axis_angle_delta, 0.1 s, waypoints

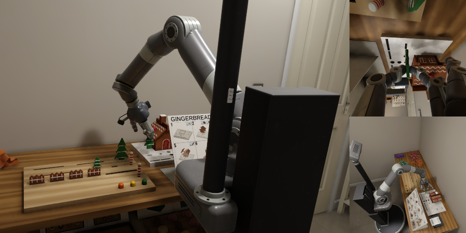R 654 111 135, 17 -48 -86, 98 18 9, 2, tips 0 -14 175, 30 101 174, 0 11 177, -30 95 177. Base. Camera -630 497 594, 90 -36 -26, -35 -93 7

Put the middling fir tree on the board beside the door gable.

position: 0.2 -0.4 -1.3; rotation: 0.05 0.35 -0.94 2.0; gripper: 0.0; thumb: 0.0 0.7 -0.3; index: 0.0 0.0 0.0; middle: 0.0 -1.0 -0.5; ring: 0.0 0.0 0.0
base: 0.0 0.0 0.0
